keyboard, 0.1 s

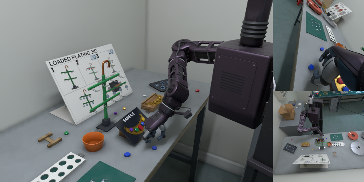R 67 519 676, 0 100 0, -91 0 -42, 16, tips 14 19 91, 14 60 92, 5 37 63, -9 34 56, -18 33 51. Base. Camera 548, 0 42 91, 100 0 0

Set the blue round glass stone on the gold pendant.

> a1 f4 s1 x1
